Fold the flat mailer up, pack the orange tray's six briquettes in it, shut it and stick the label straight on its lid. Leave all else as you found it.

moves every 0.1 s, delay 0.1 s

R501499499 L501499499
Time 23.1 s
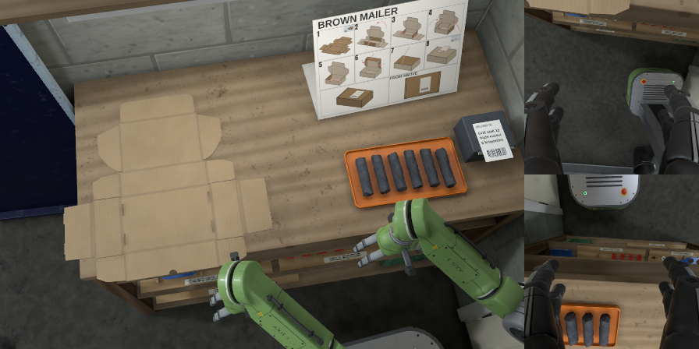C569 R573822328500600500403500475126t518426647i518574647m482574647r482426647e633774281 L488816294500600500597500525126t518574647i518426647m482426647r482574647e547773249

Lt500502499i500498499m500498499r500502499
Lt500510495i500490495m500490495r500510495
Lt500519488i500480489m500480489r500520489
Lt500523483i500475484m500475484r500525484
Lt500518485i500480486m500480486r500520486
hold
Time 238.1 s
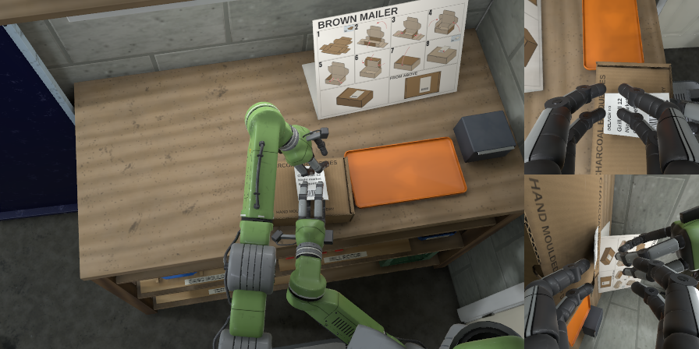C569 R528813359511523597485404525053t518466646i518534647m482534647r482466647e583818257 L532813381553585503507500400014t519515647i518485647m482485647r482515647e492769303

L500525494
Rr500499500 L500521495
L501517496
L500514497
L500515498
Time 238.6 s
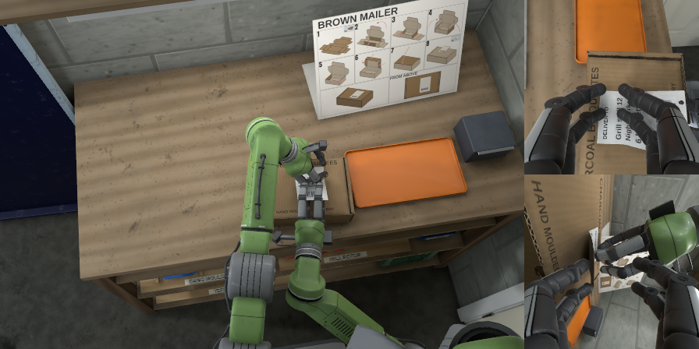C569 R528813359511523597485404525053t518466646i518534647m482534647r482465647e583818257 L532822380553585504507500400014t519515647i518485647m482485646r482515647e492775301

Rr500501500 L500517498
Le499514499
Rr500503499 Lr500499501
Rr500503499 L499516498498500500500m500499502r500498501
Rr500503499
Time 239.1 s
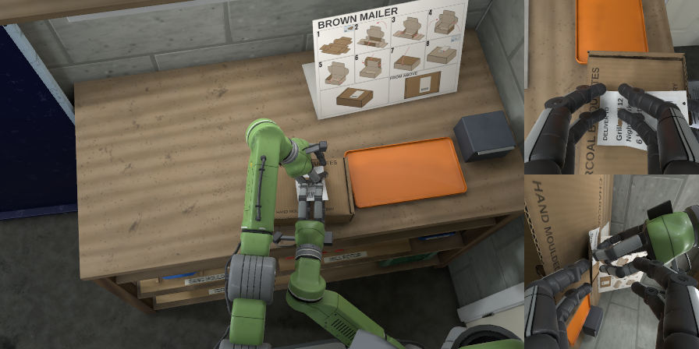C569 R528813359511523597486404524053t518466646i518534647m482534647r482465647e583818257 L532822380553585505508501400014t519515647i518485647m482486645r482516646e492776301

hold
R500500499r500503499
R501500497 Lm500498503r500497501
R502500496 Lm500497503
R502500494
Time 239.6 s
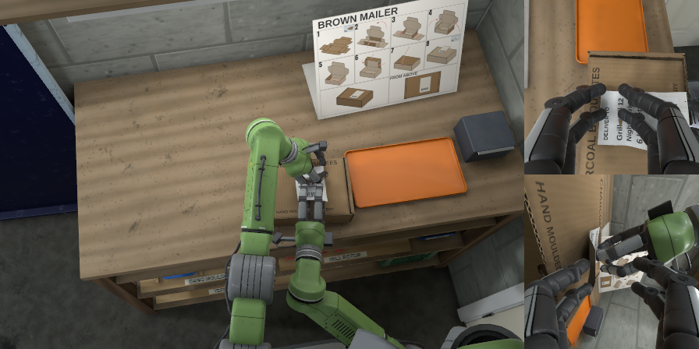C569 R528813358511523597486404524053t518466646i518534647m482534647r482465647e583818257 L532822380553585505508501400014t519515647i518485647m482487646r482517646e492776301

R502500493r500504499 L500517497r500496501
R502499492 Lm500495503r500495501
R503499492r500506498
R503499491r500506498
R501501495r500499500 Lm500495503r500495501
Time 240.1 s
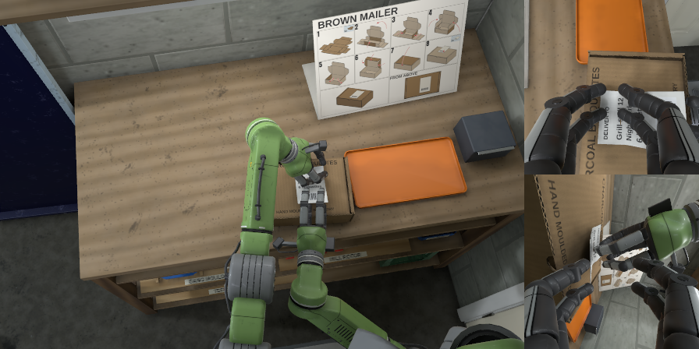C569 R529813355511523597486404524053t518466646i518534647m482534647r482468646e585818255 L532822380553585505508501400014t519515647i518485647m482486646r482516647e492776301

hold
hold
R500501503
Lm500496502r500497500
hold
hold
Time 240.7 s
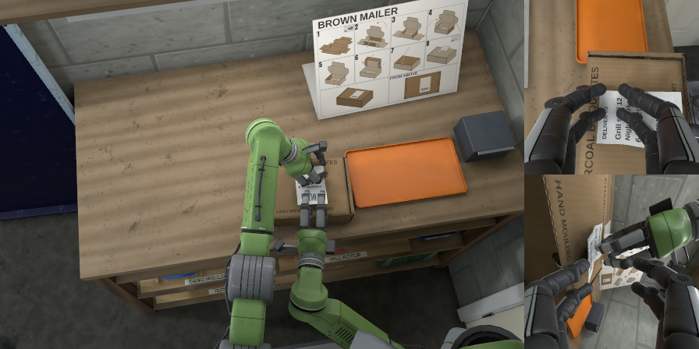C569 R530813354511523597485404525053t518466646i518534647m482534647r482466646e586818255 L532822380553585505508501400014t519515647i518485647m482485647r482514647e492776301

R500502504
Lr500497500
R500502504
Lr500498499
R500501502
hold
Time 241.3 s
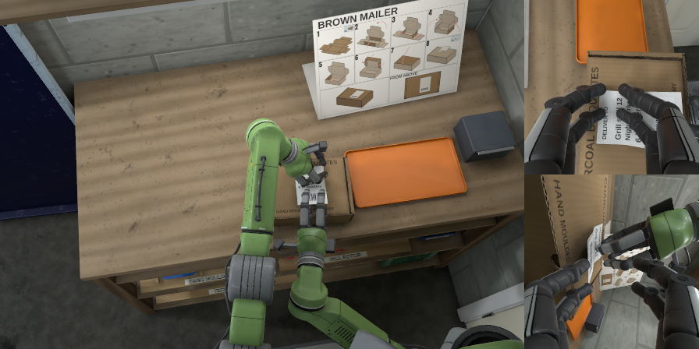C569 R529813355511523597485404524053t518466646i518534647m482534647r482466646e586818255 L532822380553585505508502400014t519515647i518485647m482485646r482515647e492776301

Lr500497500
R502499496 Lm500495503
R505495483
R514491474498499501500
R527488473494497504500
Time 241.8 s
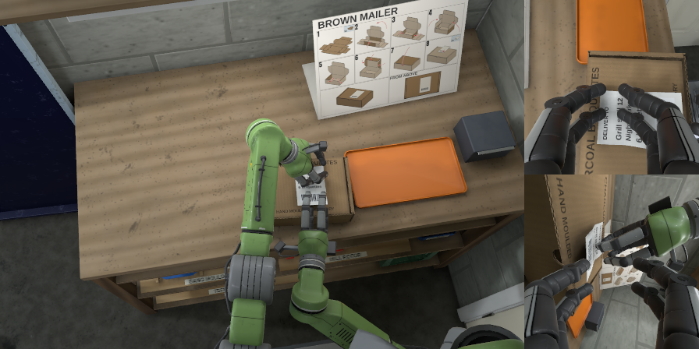C569 R530812352511523597485404525053t518466646i518534647m482534647r482466646e588818254 L532822380553585506508502400014t519515647i518485647m482486646r482516646e492776301

R541486477488496507500 L500512497
R553485482484494509500 L500501497m500495504
R554484485483493510500 L500494493r500497500
R544485487486494509500 L500491484m500496503r500500501e499506487
R529488489491496506500 L499491471m500498501r500502500
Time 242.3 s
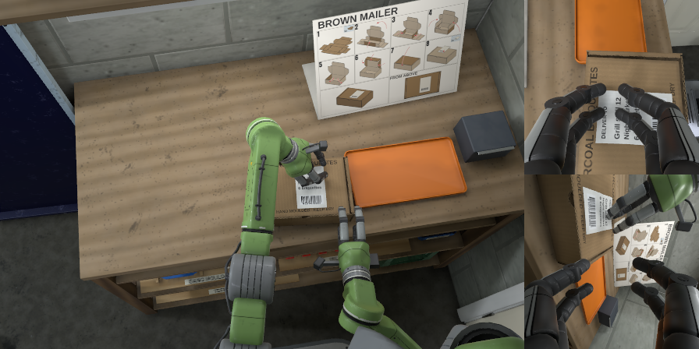C569 R553805340497546589495411546053t518466646i518534647m482534647r482466646e606808234 L532821379553585504508500400014t519515647i518485647m482481649r482512646e492777298

R513494493 L498494460m500503498
L498500462m500504497
L499507475
L500513488
L500517496
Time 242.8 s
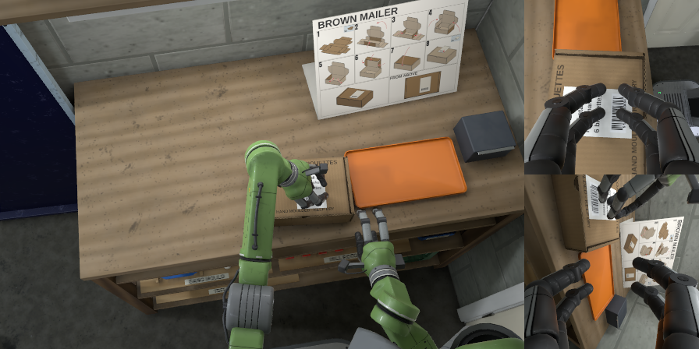C569 R558803337493550586497414550053t518466646i518534647m482534647r482466646e605806230 L531820364553585505508501400014t519515647i518485647m482484647r482514646e491782286

L500515499
hold
R500500499
L500511498
Lm500498502r500501501
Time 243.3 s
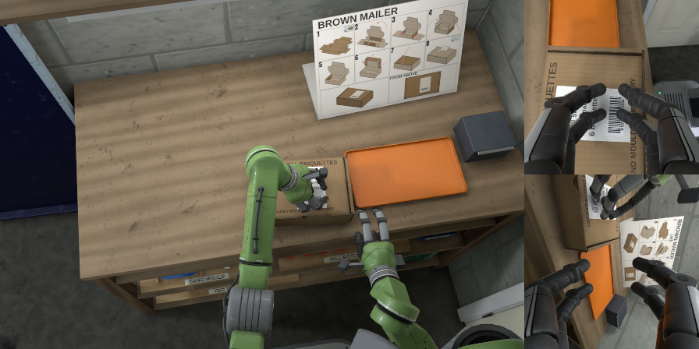C569 R558803337493550586497413550053t518466646i518534647m482534647r482466646e606806230 L532822363553584505508501400014t519515647i518485647m482486645r482514646e491783285

hold
L499511498
R500500500 Lm500497503r500501502
R499499499
hold
hold
